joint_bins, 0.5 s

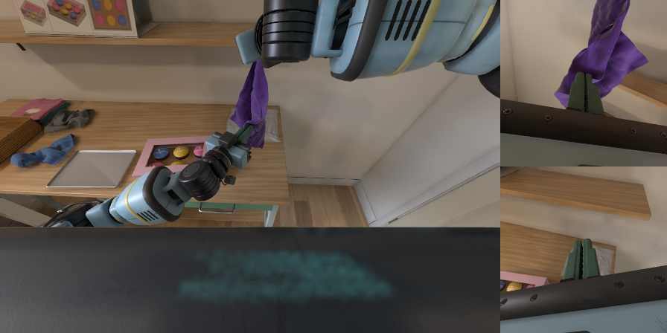R joints 119 22 -95 106 40 -71 -110, 567 -14 438, 93 18 -33, 27 -93 26, 2. L joints 49 31 -65 124 159 50 -113, 475 7 254, 86 -51 0, 51 86 -1, 2. Torso joints 516. Base. Head 0 52. Camera 89 0 573, 62 0 -79, 0 -100 0

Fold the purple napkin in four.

117 133 144 130 143 112 170 11 183 179 90 120 142 35 179 0 128 128 128 128 128 128
